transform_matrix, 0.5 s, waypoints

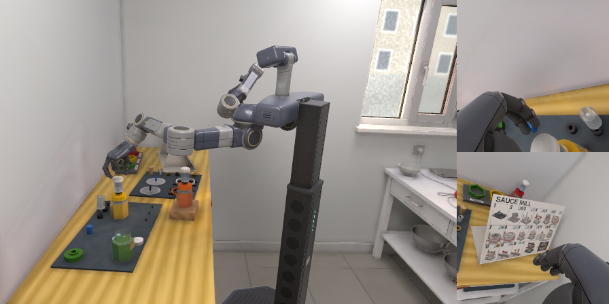R 416 -264 402, 0 0 -100, 100 0 0, 96, tips 15 -12 123, 21 106 124, 4 106 125, -13 107 122, -28 104 102. L 526 472 204, 1 -1 -100, -43 -90 0, 47, tips 15 -15 125, 24 -78 125, 6 -77 125, -10 -40 62, -22 -39 55. Base. Camera -525 1395 739, 48 -83 -30, -86 -51 6
right matrix: 0.000 1.000 -0.002 0.416 1.000 0.000 -0.001 -0.264 -0.001 -0.002 -1.000 0.402; gripper: 0.096; thumb: 0.015 -0.012 0.123; index: 0.021 0.106 0.124; middle: 0.004 0.106 0.125; ring: -0.013 0.107 0.122; little: -0.028 0.104 0.102
left matrix: 0.904 -0.428 0.007 0.526 -0.428 -0.904 -0.006 0.472 0.009 0.003 -1.000 0.204; gripper: 0.047; thumb: 0.015 -0.015 0.125; index: 0.024 -0.078 0.125; middle: 0.006 -0.077 0.125; ring: -0.010 -0.040 0.062; little: -0.022 -0.039 0.055
base: 0.000 0.000 0.000

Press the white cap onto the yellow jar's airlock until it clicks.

right matrix: -0.001 1.000 -0.001 0.416 1.000 0.001 0.000 -0.264 0.000 -0.001 -1.000 0.402
left matrix: 0.906 -0.423 0.002 0.526 -0.423 -0.906 0.004 0.472 0.000 -0.005 -1.000 0.204; gripper: 0.023; thumb: 0.015 -0.029 0.125; index: 0.024 -0.066 0.125; middle: 0.007 -0.065 0.125; ring: -0.010 -0.040 0.065; little: -0.021 -0.040 0.059
